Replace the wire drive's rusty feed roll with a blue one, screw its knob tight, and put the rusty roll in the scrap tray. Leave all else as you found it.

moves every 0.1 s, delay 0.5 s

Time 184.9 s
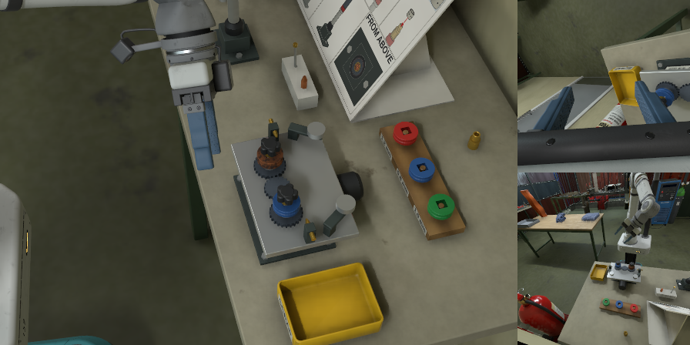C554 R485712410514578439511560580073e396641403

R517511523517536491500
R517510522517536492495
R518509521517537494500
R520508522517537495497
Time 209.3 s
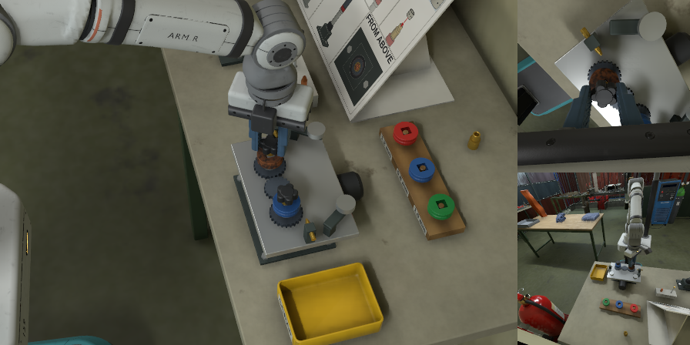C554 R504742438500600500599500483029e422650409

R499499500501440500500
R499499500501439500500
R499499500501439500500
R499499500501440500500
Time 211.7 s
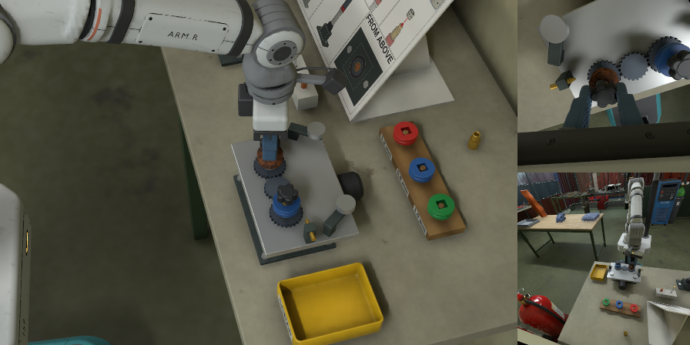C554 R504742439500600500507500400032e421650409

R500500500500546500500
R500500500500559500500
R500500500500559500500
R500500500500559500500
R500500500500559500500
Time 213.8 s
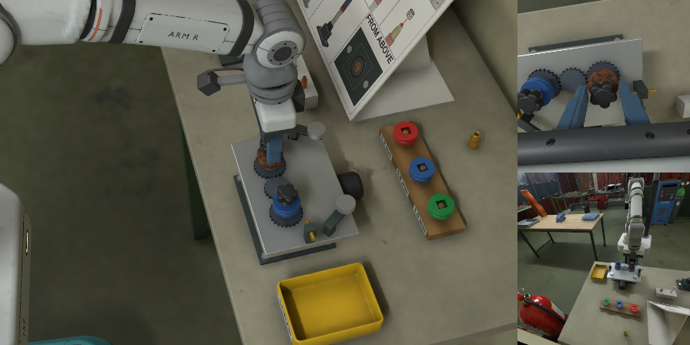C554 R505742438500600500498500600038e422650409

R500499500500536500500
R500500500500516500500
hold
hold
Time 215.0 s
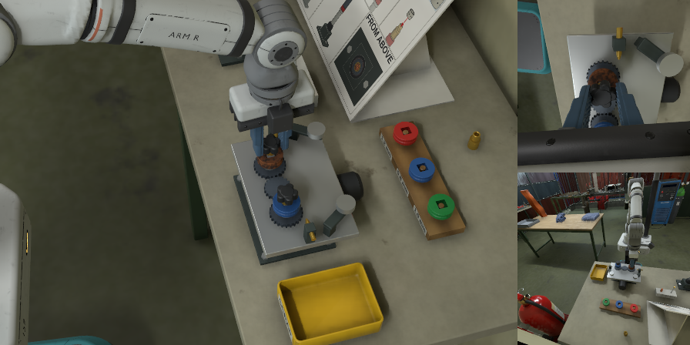C554 R505742438500600500594500534029e422650409

R499500500500441500500
R499500500500441500500
R499500500501441500500
R499500500501440500500
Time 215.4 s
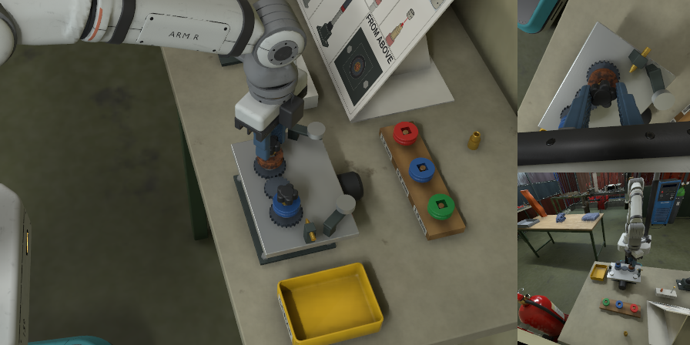C554 R505742439500600500551500586029e422650409

R499500499500440500500
R499500499500441501500
R499500499500441501500
R499500499500441500500
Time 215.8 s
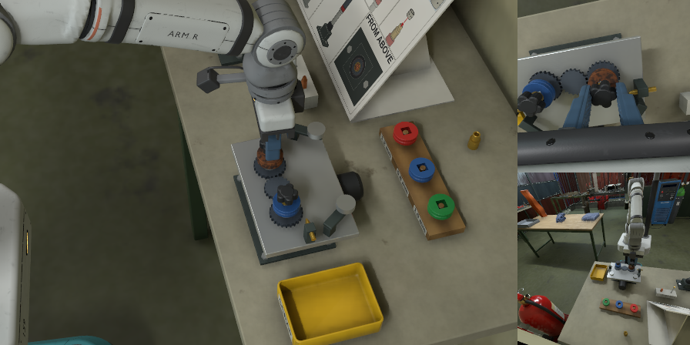C554 R504742439500600500463500593029e421650409

R500499499500441500500
R500498499500441501500
R500497499500441500500
R500496499500444500500
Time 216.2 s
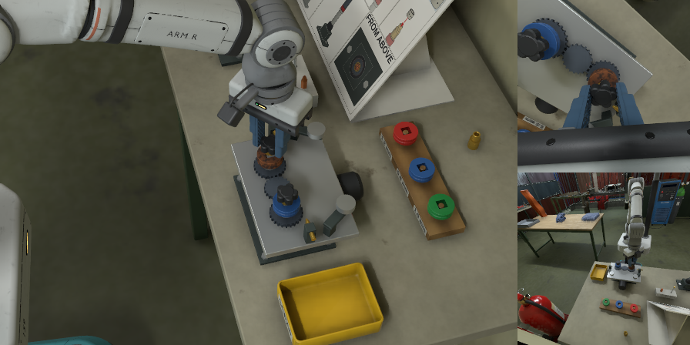C554 R504742439500600500411500545029e421650409

R500496499500463500500
hold
hold
R500500500500500500500
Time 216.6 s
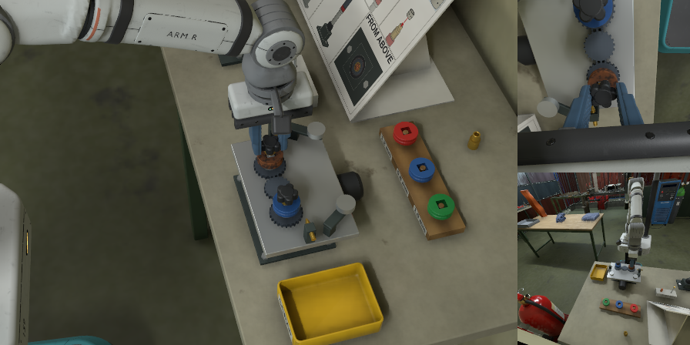C554 R504742438500600500410500456029e421650409

hold
hold
R500493500500511500500
R501488500500522500500
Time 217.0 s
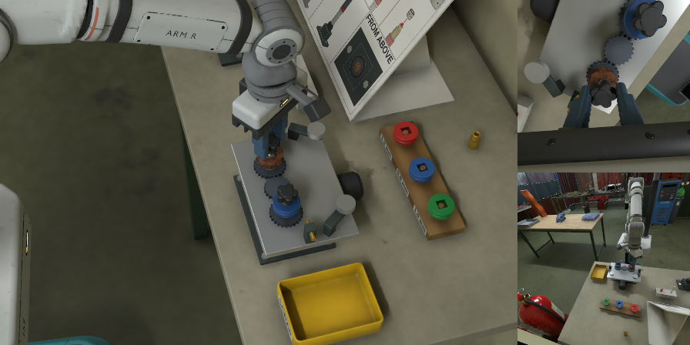C554 R504741438500600500436500423029e421650409

R504487499500531500500
R508493498500536501500
R512499496500538501500
R516504495500538500500
R519509494500538500500
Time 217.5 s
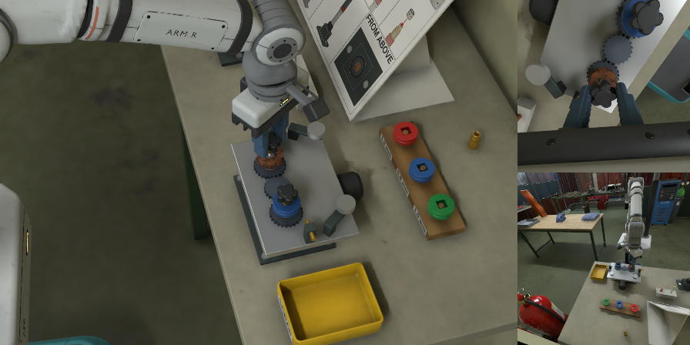C554 R504739438500600500426500433029e420650409

R522512494500539500500
R522514494500539500500
R519515494499538500500
R515515495499538499500
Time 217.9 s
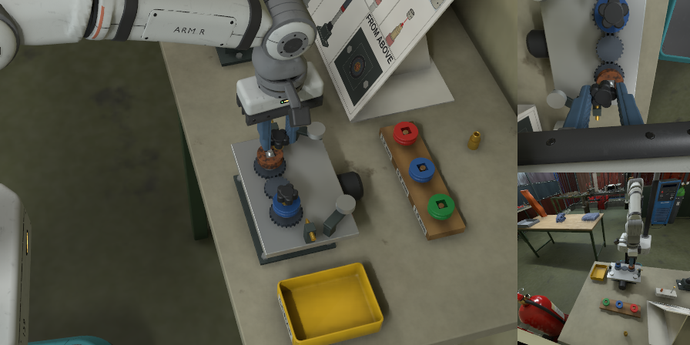C554 R508738437499600500404499471029e422651409

R512515496500538499500
R507514498500537500500
R504513499500533500500
R501512500500521500500
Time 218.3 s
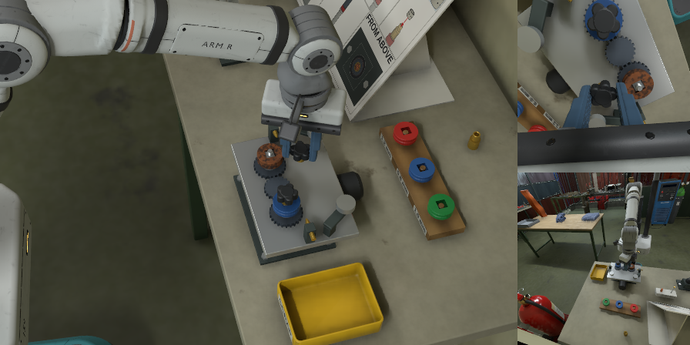C554 R516742435499600500403499524029e430655409

R500510500500509500515
hold
R500502500
hold
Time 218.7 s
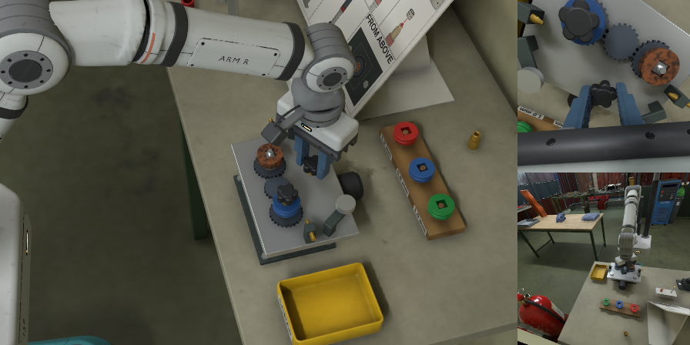C554 R520748433500600500427500569029e435658410

hold
hold
R500490500501503499500
R500481500502508499500
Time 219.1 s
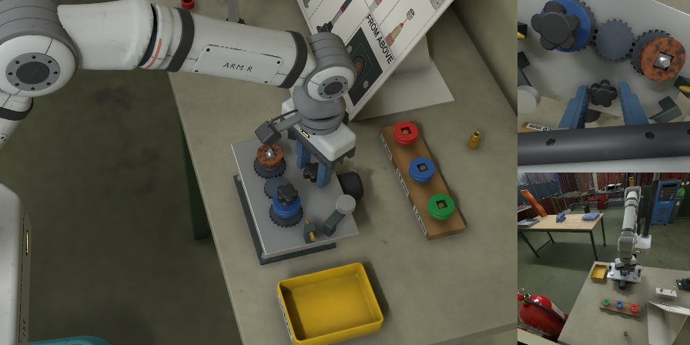C554 R521752433500600500437500578044e437659410

R500478501504520497500
R500484502506531496503
R500488502508537496500
R499489502510538497500
R498491502511538498500
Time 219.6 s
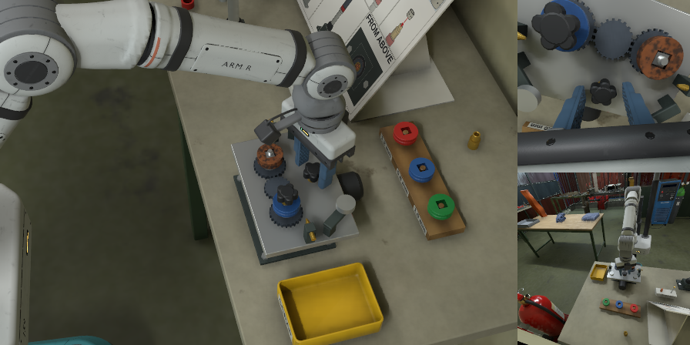C554 R521748433501600501441499581044e435658409

R496493502512538498500
R495494502512537499500
R494495503513537500500
R494497503514537502503
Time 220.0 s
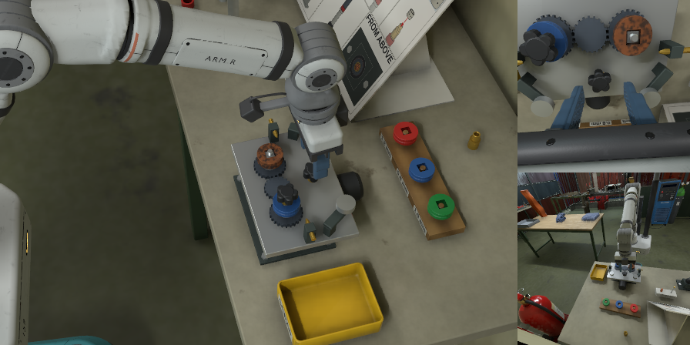C554 R521743434508599510483492598047e430654407

R493497503515536502500
R491497502516536503500
R489497503516535504500
R489498503517535505500
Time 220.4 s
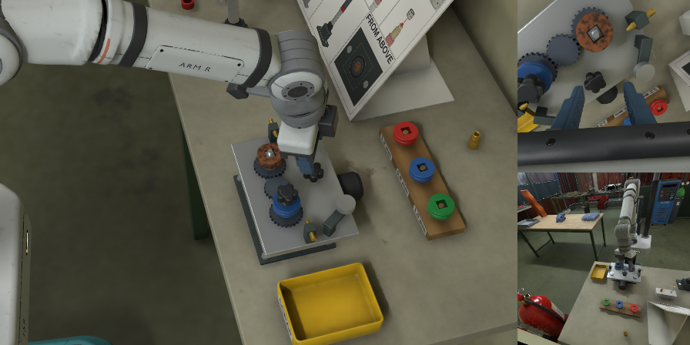C554 R519740435517596520534475591047e423650404

R489499504518534506500
R489499503519534507500
R489499503519533508503
R490499503520532508500
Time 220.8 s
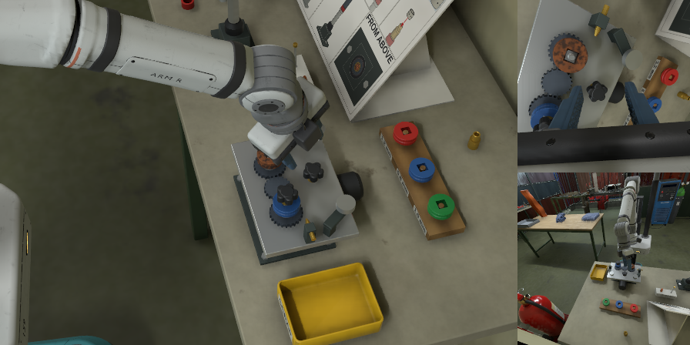C554 R516739436525593528569462561050e418648402

R491499503521532509500
R491500503522531510500
R491500503522530511500
R490500503523529511500
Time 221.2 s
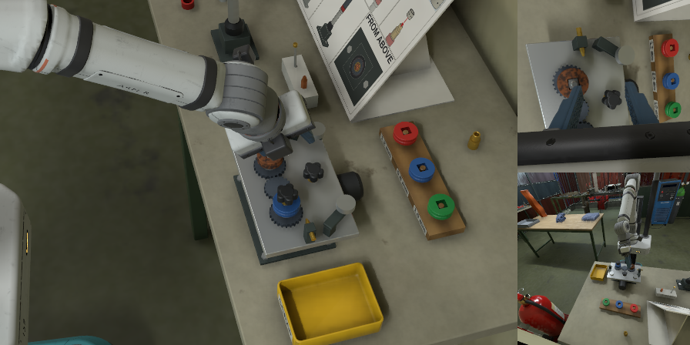C554 R512739437533587537591460512050e411645400

R491500502522527511500
R494500501515518507500
R498500500506507503500
hold
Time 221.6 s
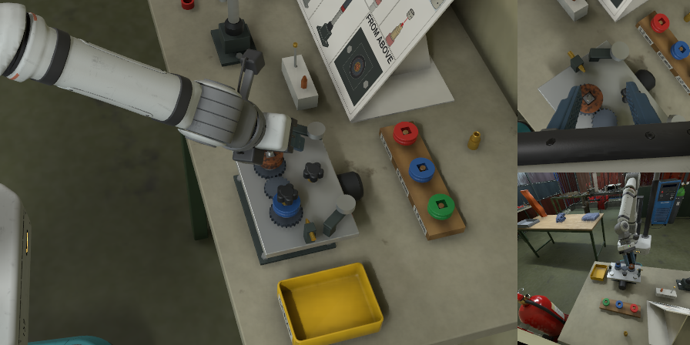C554 R508739438540579546589476462053e406643399

hold
R500509500500500500497
R500517500
R501521500
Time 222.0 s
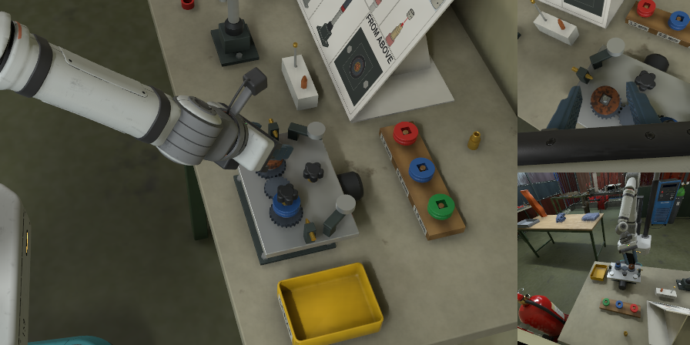C554 R505739439546572551574500432053e402642398

R501516500
R500510499
hold
hold
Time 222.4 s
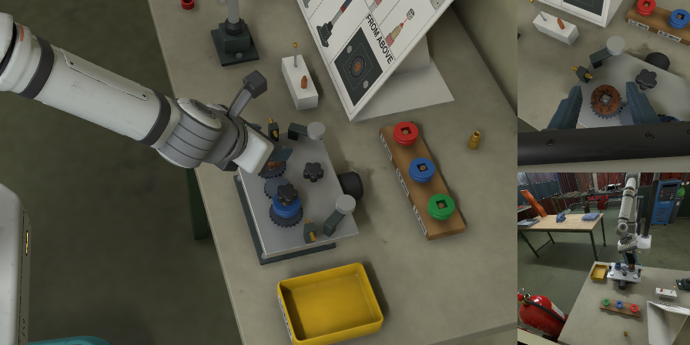C554 R505741439546572551574500433050e403643398

R499499500500500500478
hold
hold
hold
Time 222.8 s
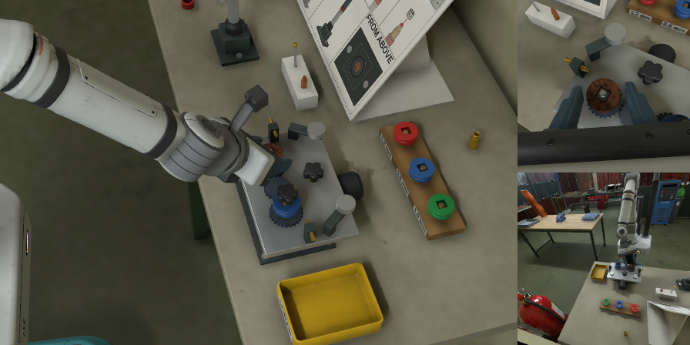C554 R505747439546573551574500433050e407644399

hold
hold
R500490500
R501479499
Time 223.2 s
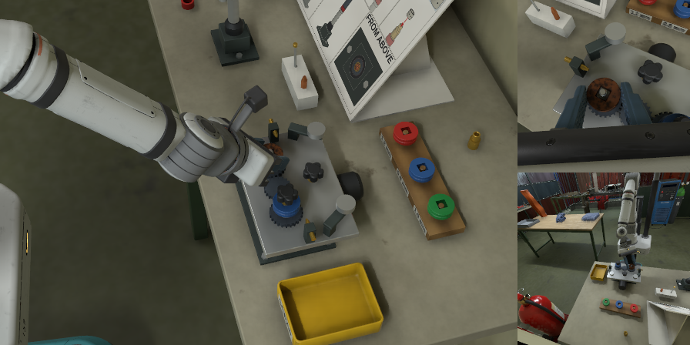C554 R505747439546573551574500433039e407644399

R503470490499504500500
R506471479499509501500
R511478464499512501500
R515488453500513500500
R517496447500512500500
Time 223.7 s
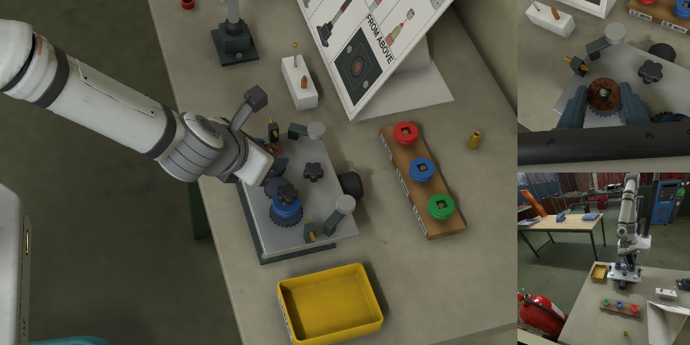C554 R505746439546573551574501433039e406644398

R517499446500511500500
R516502446499511500500
R516508446499512500500
R515516449499513500500
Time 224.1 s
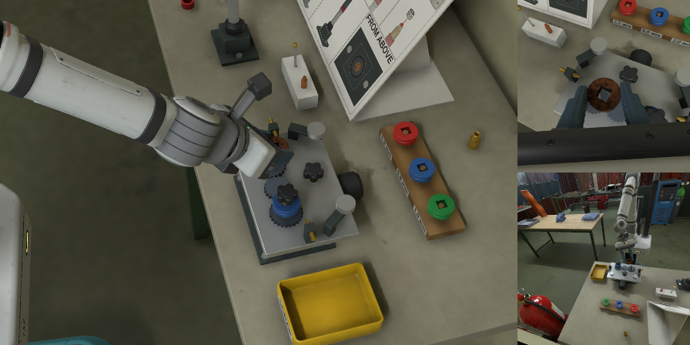C554 R507735431550573546567500426039e399642396

R514524453500513499500
R512530460500512499500
R510532466500511499500
R507528476500508499500
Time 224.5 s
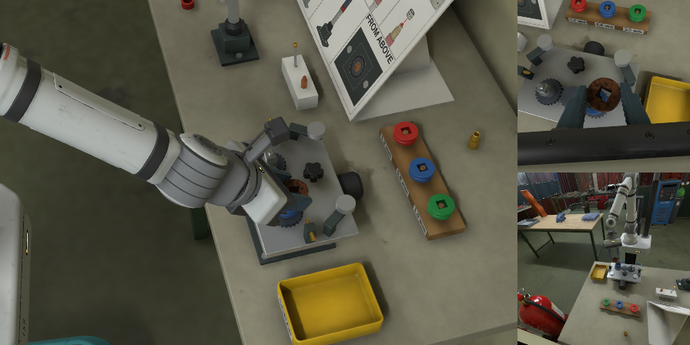C554 R514734410557573537555501416039e401642393

R505521483500506499500
R502511491
hold
hold
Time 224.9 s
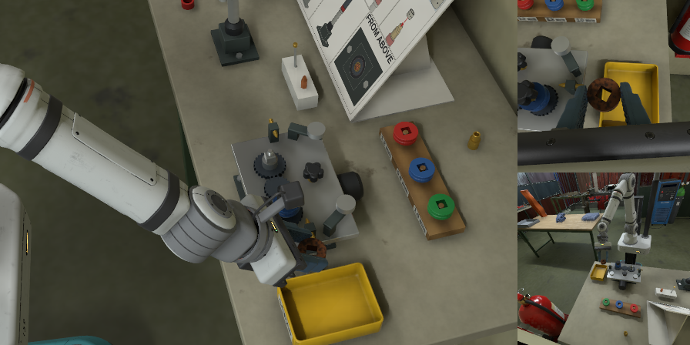C554 R520743391563573527540500408039e409644389

hold
hold
hold
R500512501
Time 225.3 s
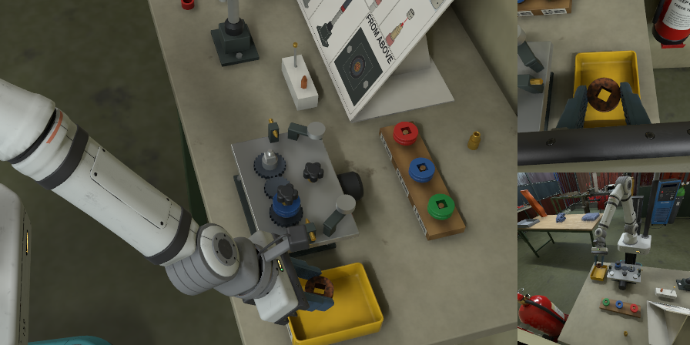C554 R522752383565573522531500405039e415647386

R500524501
R500530500
R500525500
R499518500
R499512500
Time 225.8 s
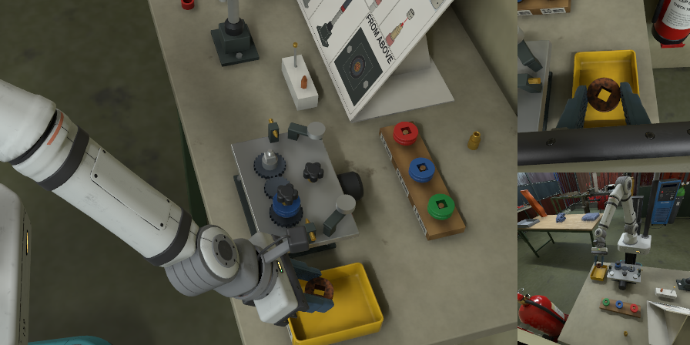C554 R522752383565573522531500405039e415647386

R500508500
R500507500500500500510
R500505500500500500508
hold
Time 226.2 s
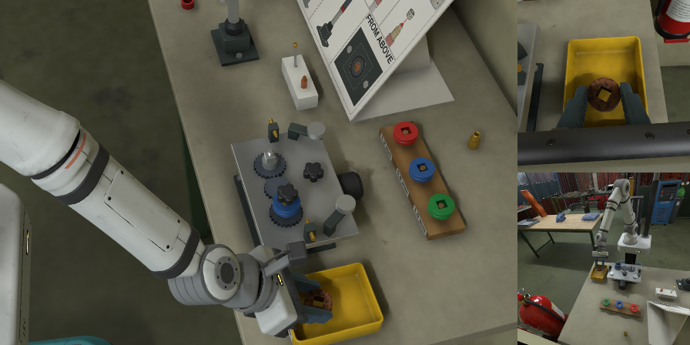C554 R522763383565573522531500405039e423651384

hold
hold
hold
hold
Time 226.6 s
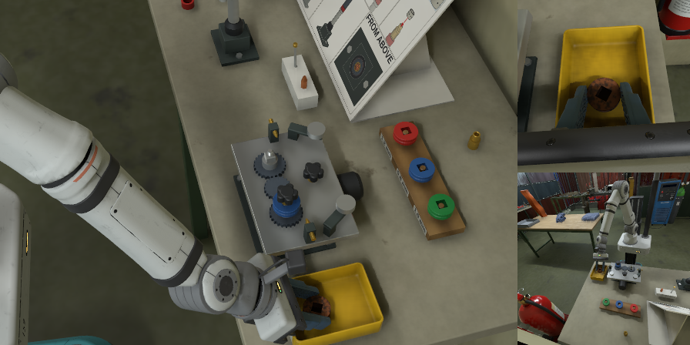C554 R522766383565573522531500405039e425652384

hold
R500489500
R500477501
R503465506500496500500
R507462512500493501503
R516462522499490501500
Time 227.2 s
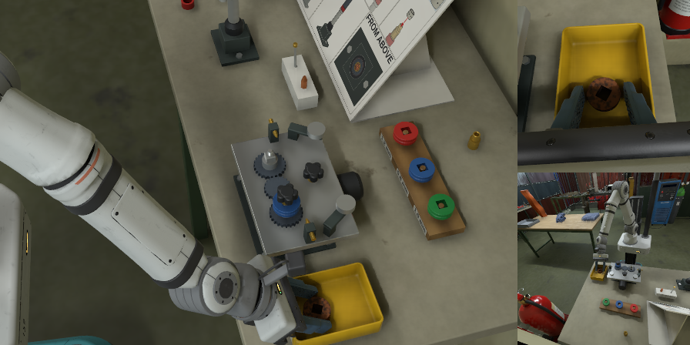C554 R522767383565573522531500405047e426652384

R522463531499489501500
R529469540500489501500
R532476543500489501500
R534486545500488501500
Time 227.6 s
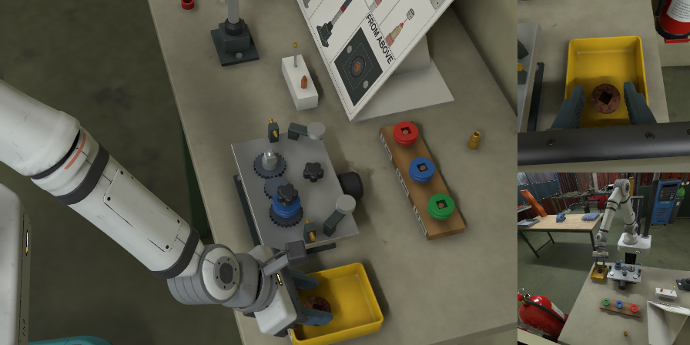C554 R522759384565572523533500406047e421649385

R535492546500489500500
R535497547501489500500
R535499548501489499503
R535503548501489499500
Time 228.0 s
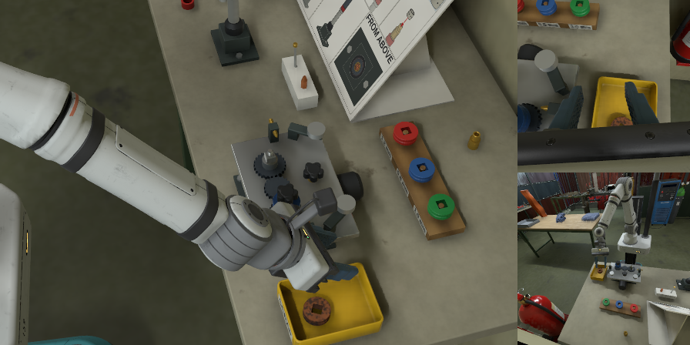C554 R531744395560574531546500411050e419648389

R535506547501489499504
R534510545501489499500
R531511541501490499500
R524511532501492499500
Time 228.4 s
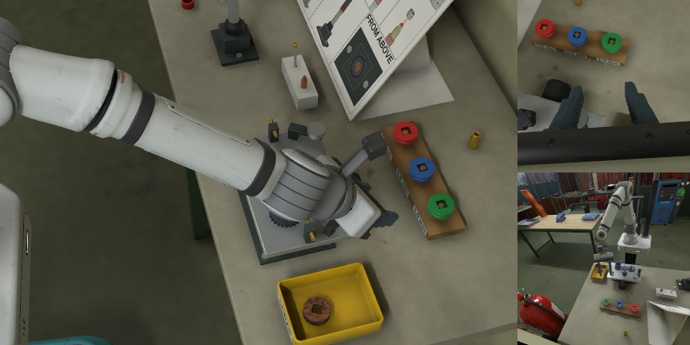C554 R544740414554574540559500419050e430653393

R517508523501494498500
R509504511
R503501504
hold
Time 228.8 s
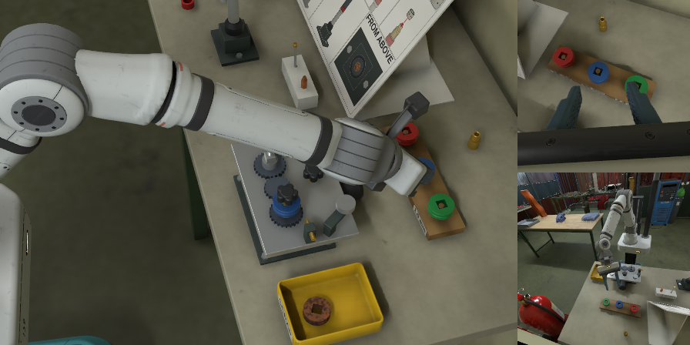C554 R560743435547574549572500431054e447666400

hold
hold
R500513500
R499526501500500500497
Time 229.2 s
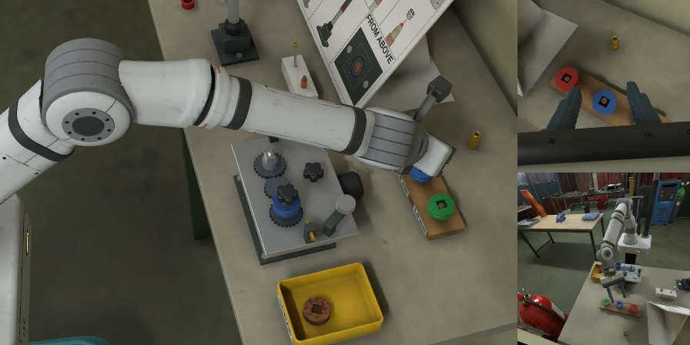C554 R566746443544573552577500436054e452672402

R499532501
R499526501500499500500
R499520500
R499517500
